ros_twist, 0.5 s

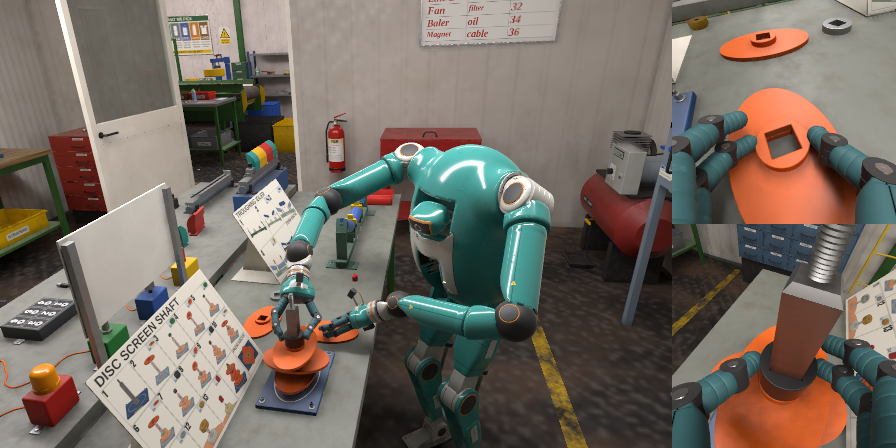R 637 115 924, 42 76 -50, 91 -37 20, 45, tips 0 -27 144, 12 39 147, -12 31 148. L 475 -16 806, 54 -68 -50, -82 -55 -15, 46, tips 0 29 147, 12 -39 147, -12 -30 148. Base. Camera 956 964 1580, -43 -82 -38, -88 47 -4

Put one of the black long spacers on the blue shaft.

right_twist: {linear: {x: 0.000, y: -0.002, z: 0.000}, angular: {x: 0.00, y: 0.00, z: 0.00}}
right_gripper: {position: 0.047}
right_thumb: {thumb_x: 0.000, thumb_y: -0.024, thumb_z: 0.006}
right_index: {index_x: 0.000, index_y: 0.005, index_z: 0.000}
right_middle: {middle_x: 0.000, middle_y: 0.032, middle_z: 0.006}
left_twist: {linear: {x: 0.000, y: 0.000, z: 0.000}, angular: {x: 0.00, y: 0.00, z: 0.00}}
left_gripper: {position: 0.032}
left_thumb: {thumb_x: 0.000, thumb_y: 0.000, thumb_z: 0.000}
left_index: {index_x: 0.000, index_y: 0.000, index_z: 0.000}
left_middle: {middle_x: 0.000, middle_y: 0.000, middle_z: 0.000}
cmd_vel: {linear: {x: 0.000, y: 0.000}, angular: {z: 0.000}}
